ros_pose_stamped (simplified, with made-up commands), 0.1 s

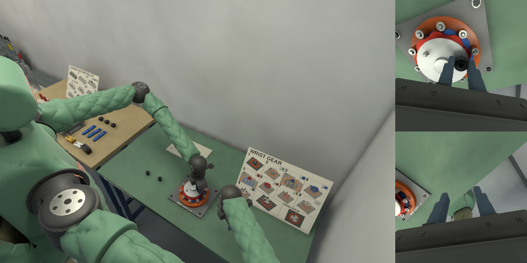R 529 -399 182, 0 0 -100, -33 -94 0, 48. L 597 -146 96, 0 0 -100, -33 -95 0, 24. Base. Camera 122 -678 1159, 50 55 -67, 73 -69 -3
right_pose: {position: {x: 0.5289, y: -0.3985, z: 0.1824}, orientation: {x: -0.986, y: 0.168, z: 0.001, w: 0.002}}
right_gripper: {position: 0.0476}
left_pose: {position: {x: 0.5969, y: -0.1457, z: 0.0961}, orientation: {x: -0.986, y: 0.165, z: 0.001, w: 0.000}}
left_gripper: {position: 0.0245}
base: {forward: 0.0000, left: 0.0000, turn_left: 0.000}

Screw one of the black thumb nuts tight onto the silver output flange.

right_pose: {position: {x: 0.5292, y: -0.3982, z: 0.1823}, orientation: {x: -0.986, y: 0.168, z: 0.002, w: 0.001}}
left_pose: {position: {x: 0.5981, y: -0.1450, z: 0.0958}, orientation: {x: -0.914, y: 0.407, z: 0.002, w: 0.001}}
left_gripper: {position: 0.0005}
base: {forward: 0.0001, left: 0.0000, turn_left: 0.000}
